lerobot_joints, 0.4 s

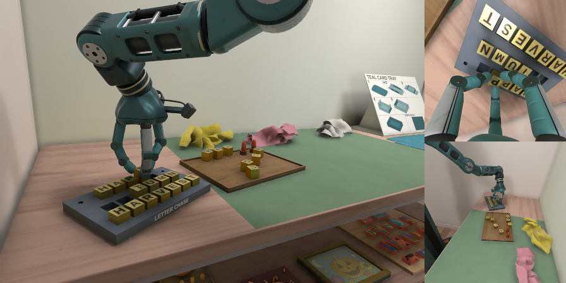R joints -24 40 44 -38 -95 -73, 547 136 50, 0 0 -100, -14 99 0, 21, tips 0 -17 152, 17 10 153, -17 10 153. Torso joints 751. Camera 109 419 248, 64 -72 -26, -73 -68 6
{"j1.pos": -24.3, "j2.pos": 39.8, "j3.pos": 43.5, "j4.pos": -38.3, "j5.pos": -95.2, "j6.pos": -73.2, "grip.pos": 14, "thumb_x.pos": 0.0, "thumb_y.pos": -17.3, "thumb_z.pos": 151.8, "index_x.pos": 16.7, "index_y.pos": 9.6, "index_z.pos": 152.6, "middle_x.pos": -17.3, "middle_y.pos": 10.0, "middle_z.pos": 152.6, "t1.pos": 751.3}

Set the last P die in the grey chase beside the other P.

{"j1.pos": -24.3, "j2.pos": 41.1, "j3.pos": 39.2, "j4.pos": -38.1, "j5.pos": -92.7, "j6.pos": -71.3, "grip.pos": 4, "thumb_x.pos": 0.0, "thumb_y.pos": -13.4, "thumb_z.pos": 150.0, "index_x.pos": 1.7, "index_y.pos": 6.6, "index_z.pos": 146.6, "middle_x.pos": -1.3, "middle_y.pos": 6.0, "middle_z.pos": 145.6, "t1.pos": 751.3}
